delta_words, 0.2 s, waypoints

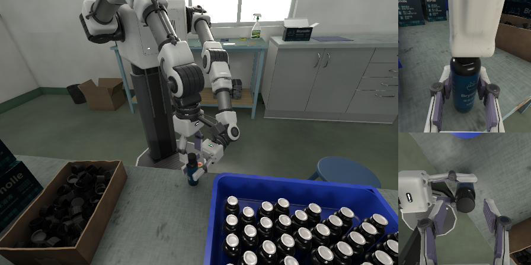R -36 356 417, 0 100 0, -60 0 -80, 57. L -41 432 411, -64 14 -76, -76 0 64, 34. Camera 489, -2 56 83, 100 4 0

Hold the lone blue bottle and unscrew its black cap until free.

R down 14 near 1 tipaway 0 L right 0 close 34
